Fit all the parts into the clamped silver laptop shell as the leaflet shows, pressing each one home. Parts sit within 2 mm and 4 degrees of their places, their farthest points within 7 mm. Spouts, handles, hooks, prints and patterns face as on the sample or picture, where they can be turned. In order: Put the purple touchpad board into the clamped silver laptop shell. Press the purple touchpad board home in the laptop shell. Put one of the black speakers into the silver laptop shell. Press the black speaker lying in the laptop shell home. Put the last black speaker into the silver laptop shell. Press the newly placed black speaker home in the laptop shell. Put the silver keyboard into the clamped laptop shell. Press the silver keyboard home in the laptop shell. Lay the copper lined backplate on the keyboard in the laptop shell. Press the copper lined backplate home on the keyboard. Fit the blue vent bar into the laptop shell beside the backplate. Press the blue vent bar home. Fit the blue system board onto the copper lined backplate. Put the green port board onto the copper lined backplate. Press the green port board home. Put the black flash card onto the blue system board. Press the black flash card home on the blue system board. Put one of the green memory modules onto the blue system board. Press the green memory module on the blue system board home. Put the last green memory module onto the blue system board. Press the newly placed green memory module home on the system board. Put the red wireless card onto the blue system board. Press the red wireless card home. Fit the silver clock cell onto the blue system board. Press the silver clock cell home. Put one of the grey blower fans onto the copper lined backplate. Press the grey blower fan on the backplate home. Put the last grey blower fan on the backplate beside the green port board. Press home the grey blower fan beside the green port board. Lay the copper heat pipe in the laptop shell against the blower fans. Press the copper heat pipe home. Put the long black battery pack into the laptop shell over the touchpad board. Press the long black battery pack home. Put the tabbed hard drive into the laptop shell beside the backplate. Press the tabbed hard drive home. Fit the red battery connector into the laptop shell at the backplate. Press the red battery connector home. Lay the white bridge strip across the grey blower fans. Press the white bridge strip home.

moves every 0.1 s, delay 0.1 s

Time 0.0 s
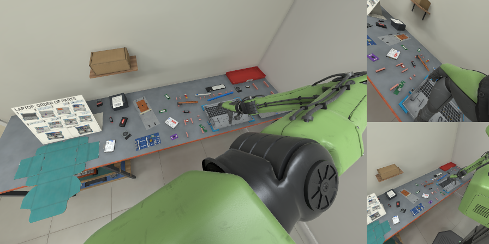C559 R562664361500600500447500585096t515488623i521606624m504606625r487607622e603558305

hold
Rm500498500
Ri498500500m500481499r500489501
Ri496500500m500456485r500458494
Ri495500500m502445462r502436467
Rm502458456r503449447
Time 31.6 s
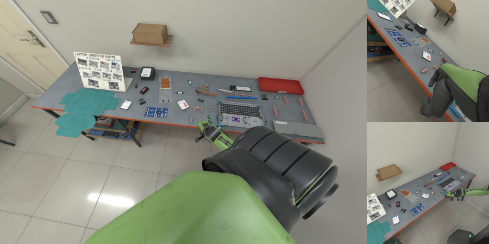C559 R524686343502600505478495597015t517526607i517567608m506544575r490540566e577622261

R453487501499492499500
R453486501499491499500
R453484501499490499500
R460485501499491499500
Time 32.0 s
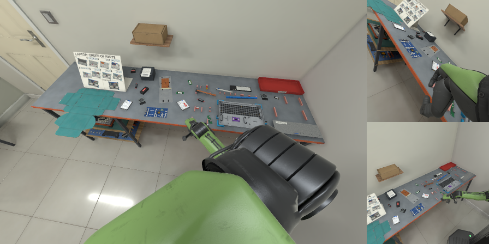C559 R503680344503600504464497593015t517526607i517567608m506544575r490540566e556631261

R470488500499494500500
R483494499499497500500
hold
R499500500
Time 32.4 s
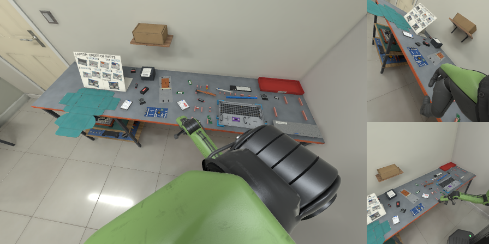C559 R495677344504600503459499591015t517526607i517567608m506544575r490540566e548633261

R500500500
hold
B507500504
B519500510
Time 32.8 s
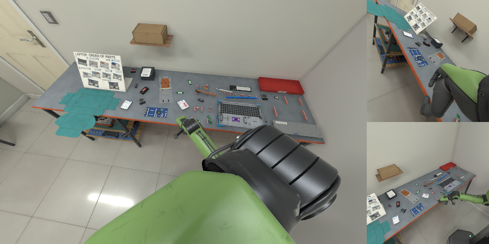C559 R495677344503600503459498591015t517526607i517567608m506544575r490540566e548633262

B534501519
B546501529
B556502534
R497501502 B562502536
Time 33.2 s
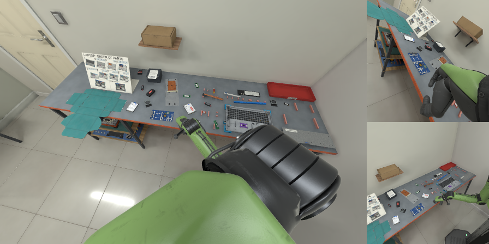C559 R495677344503600503459498591015t517526607i517567608m506544575r490540566e549633259

B566503538
B566503537
B563503534
B556502529
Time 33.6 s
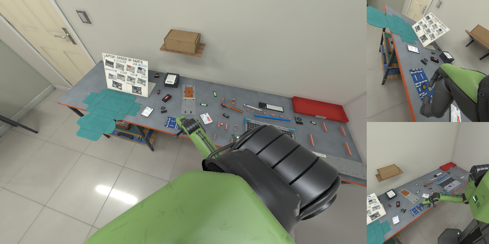C559 R495677343503600503459499591015t517526607i517567608m506544575r490540566e548633261

B546502524
B534501518
R502498497 B520501510
B510501505
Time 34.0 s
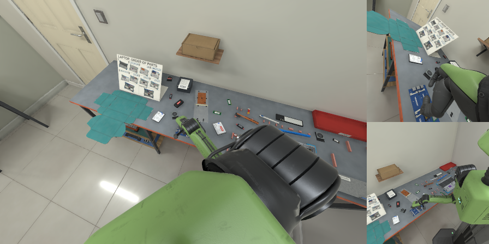C559 R495677343504600503459499591015t517526607i517567608m506544575r490540566e549633261

B510501509
B522501521
B537502535
B549503546
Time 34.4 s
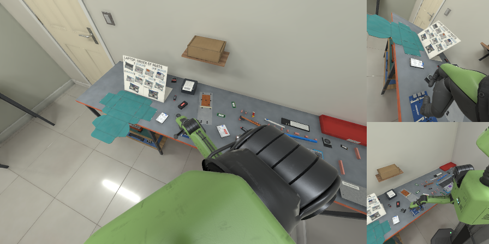C559 R494676345503600504459498591015t517526607i517567608m506544575r490540566e546633264

R495503505 B558503553
B564504558
R499499498500499500500 B566504561
B565504561
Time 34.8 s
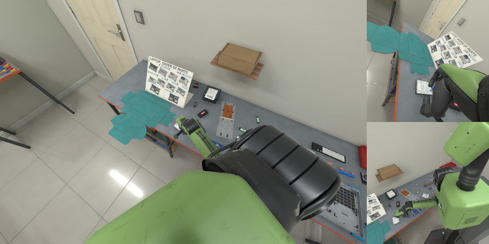C559 R495677344503600503458499591015t517526607i517567608m506544575r490540566e547633261

R499500500 B561504556
R500500500500500500500 B553503550
B542502540
B530502527
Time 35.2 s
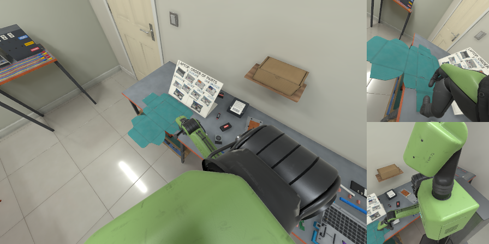C559 R495677343504600503458499591015t517526607i517567608m506544575r490540566e549633260

B516501514
R503499497
R503499498
hold
